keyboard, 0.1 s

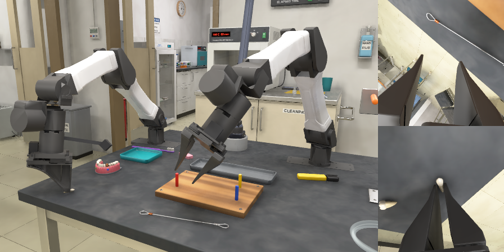R -308 334 735, -8 98 -17, 35 -13 -93, 9. L -4 255 635, -60 75 -27, 80 52 -30, 44. Camera 348, 0 23 97, 100 0 0

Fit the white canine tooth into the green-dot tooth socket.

R> s1 x6
